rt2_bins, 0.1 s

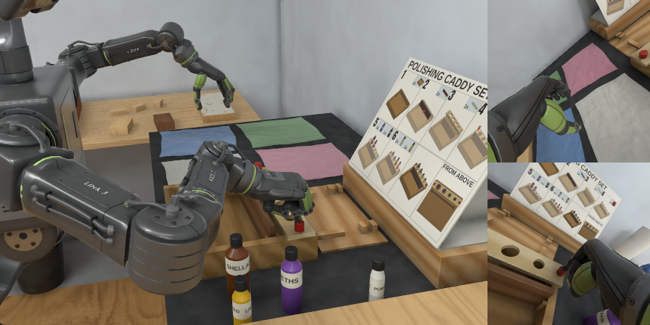R 512 -150 103, 33 7 -94, 94 -4 33, 0, tips 21 44 80, 18 48 125, 6 43 74, -10 40 66, -22 39 60. L 440 407 189, -1 0 -100, -100 0 1, 65, tips 15 -7 124, 21 -87 125, 4 -87 125, -13 -87 122, -28 -90 109. Base. Camera 244 -988 591, 18 91 -39, 98 -21 -5

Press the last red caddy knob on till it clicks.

0 128 128 127 128 128 128 255 128 128 128 128 128 128 128 128 128 128 128 128 128 128 128 128 128 128 128 128 128 82 128 128 128 128 128 128 128 128 128 128 128 128 128 128 128 128 128 128
